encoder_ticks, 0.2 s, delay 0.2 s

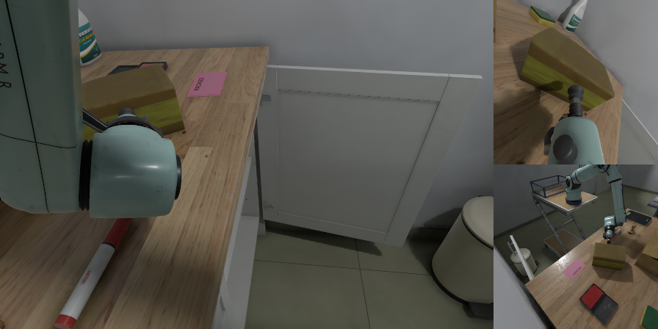R joints 11 58 1 95 55 -64 107, 874 -360 982, 51 -84 -16, -48 -44 76, 0. Camera 620 -4 1199, 15 -75 -65, -99 -14 -8
2171,2704,2055,3124,2676,1325,3262,0

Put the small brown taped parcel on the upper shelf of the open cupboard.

2185,2729,2046,3075,2661,1336,3255,0
